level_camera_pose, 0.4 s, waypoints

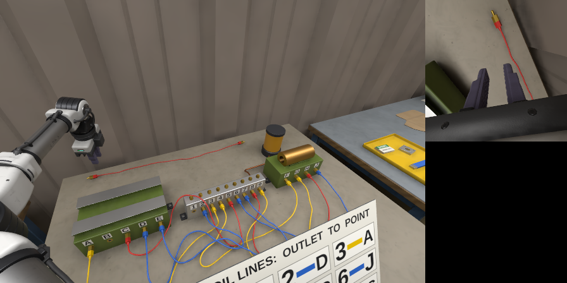R -431 482 531, -14 98 15, -11 -17 98, 23. Base. Camera 629, 0 61 79, 100 0 0
R392620383486598515489483598023 B500500500

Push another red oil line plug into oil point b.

R374643390483597516469480593023
